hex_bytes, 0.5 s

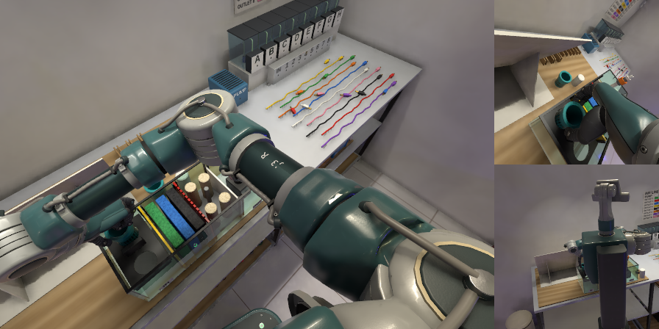R -295 535 205, 1 100 -1, 34 0 94, 52, tips 15 12 124, 24 79 125, 6 80 125, -10 44 56, -22 42 51. Base. Head -28 54. Camera 710, 0 81 58, 100 0 0

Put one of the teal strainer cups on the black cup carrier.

80E7FD9CE8087F87FE9D1800800800800800800800800800800800800800800800800800800800800
